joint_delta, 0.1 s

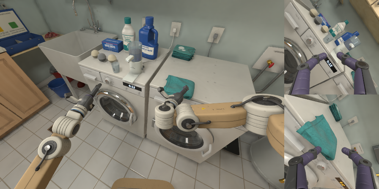R joints 73 13 -106 98 11 -110 136, 529 -163 69, 85 -43 -30, -1 -59 81, 50, tips 0 -34 146, 0 33 147. L joints -2 14 -8 115 0 -24 158, 528 256 76, 99 -15 -8, -2 -58 81, 24, tips 0 21 146, 0 -20 146. Torso joints 457. Base. Head 3 46. Camera 105 5 477, 69 4 -72, 5 -100 0

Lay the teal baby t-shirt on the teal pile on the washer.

R507485448494468496496503t500499500i500500500 L500500500500500500499501t500501500i500500500 B500500500
